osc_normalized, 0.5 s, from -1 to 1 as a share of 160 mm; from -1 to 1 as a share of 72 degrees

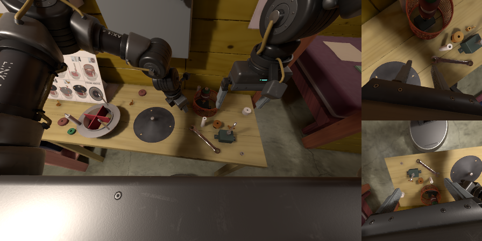R 348 -170 344, 0 0 -100, 0 100 0, 110. L 490 -5 151, 20 -27 -94, -81 -58 0, 50. Base. Camera 119 1 620, 53 0 -85, 0 -100 0

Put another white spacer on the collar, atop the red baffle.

[0.000, 0.000, 0.000, 0.000, 0.000, 0.000, -1.00, -0.115, -0.540, 0.098, -0.048, -0.023, -0.201, 0.09, 0.000, 0.000, 0.000]
